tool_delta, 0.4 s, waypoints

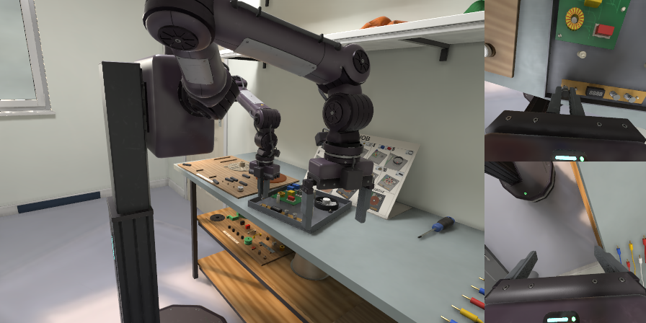R 188 254 501, 0 100 0, 97 0 26, 110. L 89 405 992, 0 100 0, 76 0 -65, 14. Base. Camera 466, 1 27 96, 100 -2 0

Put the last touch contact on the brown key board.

R501500499500500500500 L493526502500500500496 B500500500
